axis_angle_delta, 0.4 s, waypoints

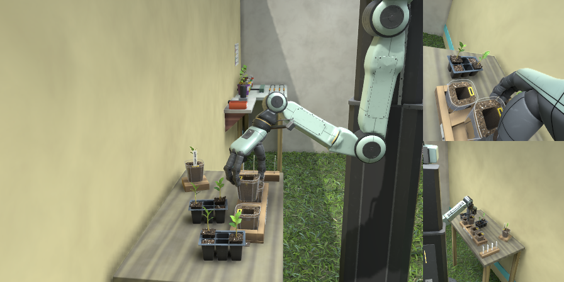R 342 -343 155, 1 0 -100, 88 -47 1, 79, tips 20 5 149, 31 103 150, 8 104 150, -14 52 67. Base. Camera 1457 215 633, -82 -51 -27, -52 85 -3

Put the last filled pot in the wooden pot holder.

position: -0.8 0.3 -3.3; rotation: 0.07 0.05 1.00 4.6; gripper: 6.5; thumb: 0.0 0.8 0.0; index: 0.0 -0.3 0.0; middle: 0.0 -0.4 -0.1; ring: 0.0 0.0 0.0
base: 0.0 0.0 0.0
